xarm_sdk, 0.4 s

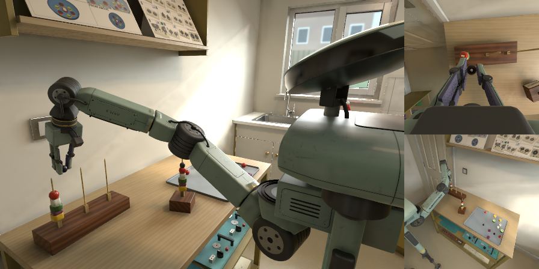R 868 175 274, 32 -2 -95, -7 -100 -1, 20. Base. Camera 128 550 574, 50 -82 -27, -85 -52 1
arm.set_servo_cartesian([867.7, 175.1, 273.8, -179.7, -18.7, -4.4])
arm.set_gripper_position(145)
base.move(0.0, 0.0, 0.0)

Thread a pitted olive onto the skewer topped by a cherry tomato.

arm.set_servo_cartesian([901.1, 198.0, 279.9, -179.9, -20.0, 0.7])
arm.set_gripper_position(117)
base.move(-0.2, 0.0, 0.0)
